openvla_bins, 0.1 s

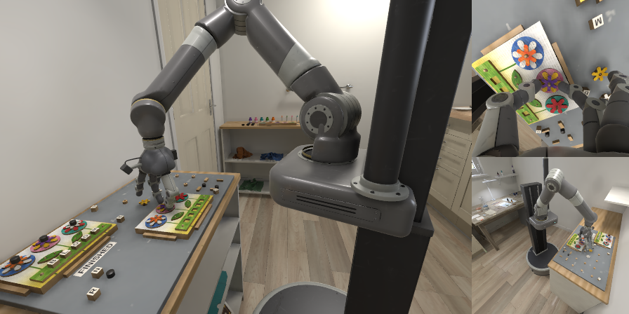R -227 136 681, 4 94 33, -74 -19 65, 31, tips 0 -30 176, 30 110 168, 0 25 178, -30 111 167. Base. Camera 401, -5 -95 -32

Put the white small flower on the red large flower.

128 128 128 128 128 128 65 128 128 128 128 132 126 128 128 128 128 131 126 128 128 128
